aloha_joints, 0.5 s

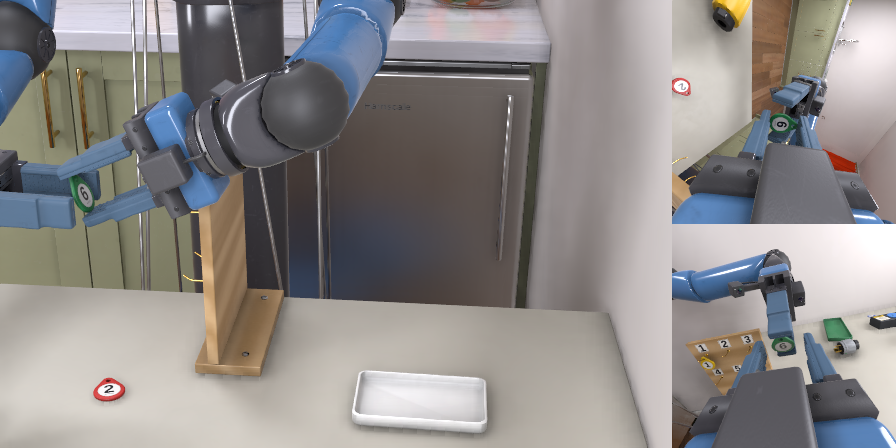R joints 20 18 69 89 -95 -93, 569 -156 220, 25 97 -2, 97 -25 0, 55. L joints -16 38 54 66 -89 2, 573 -143 228, -24 -88 -41, -11 -39 91, 39. Torso joints 748. Camera 1451 -13 590, -90 10 -42, 11 99 0
[-0.288, 0.655, 0.947, 1.151, -1.559, 0.029, 0.41, 0.347, 0.306, 1.212, 1.549, -1.662, -1.625, 0.58, 0.748]

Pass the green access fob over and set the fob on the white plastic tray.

[-0.227, 0.650, 0.999, 1.033, -1.636, 0.044, 0.31, 0.449, 0.344, 1.089, 1.527, -1.761, -1.715, 0.58, 0.748]
